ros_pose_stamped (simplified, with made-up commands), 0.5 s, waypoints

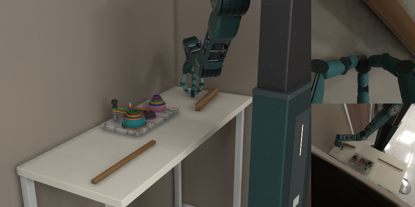R 484 -375 34, 0 0 -100, -49 87 0, 19, tips 0 -18 151, 15 9 151, -15 9 151. Base. Camera -588 1151 590, 62 -72 -31, -77 -64 -3
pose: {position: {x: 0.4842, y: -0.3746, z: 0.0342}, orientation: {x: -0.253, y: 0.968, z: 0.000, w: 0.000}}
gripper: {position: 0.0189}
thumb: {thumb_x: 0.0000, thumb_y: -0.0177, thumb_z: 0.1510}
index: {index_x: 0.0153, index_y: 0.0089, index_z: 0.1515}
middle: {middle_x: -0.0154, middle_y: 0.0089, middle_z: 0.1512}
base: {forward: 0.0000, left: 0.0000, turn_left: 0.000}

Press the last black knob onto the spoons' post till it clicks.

pose: {position: {x: 0.4917, y: -0.3209, z: 0.1180}, orientation: {x: -0.253, y: 0.968, z: 0.000, w: 0.000}}
gripper: {position: 0.0042}
thumb: {thumb_x: 0.0000, thumb_y: 0.0058, thumb_z: 0.1367}
index: {index_x: -0.0154, index_y: -0.0094, index_z: 0.1278}
middle: {middle_x: 0.0151, middle_y: -0.0088, middle_z: 0.1288}
